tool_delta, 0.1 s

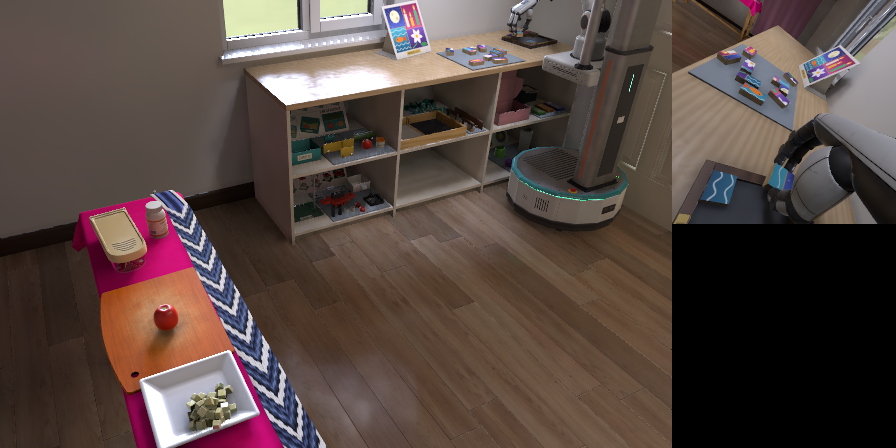R 1110 927 3570, -1 100 1, -96 0 -28, 35, tips 21 38 176, 34 94 178, 9 95 178, -15 61 80, -31 59 72. Base. Camera 1005, 0 54 84, 100 -1 0

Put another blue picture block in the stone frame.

R500481506500502476485t501510498i499495499m499495498r500500500l501499500 B500500500
